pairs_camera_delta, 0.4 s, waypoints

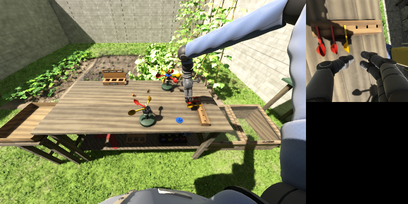R 286 -27 823, 20 84 50, -25 53 -81, 18, tips 0 -21 177, 15 20 178, -15 19 178. Base. Camera 1509, 0 -72 -70

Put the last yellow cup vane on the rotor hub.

position x=+74 y=+18 z=+36 rotation rx=+0.2 ry=-4.2 rz=-4.7 grip=-1 thumb thumb_x=+0 thumb_y=+0 thumb_z=+0 index index_x=+0 index_y=+0 index_z=+0 middle middle_x=+0 middle_y=+0 middle_z=+0 | base forward=+0 left=+0 turn_left=+0.0
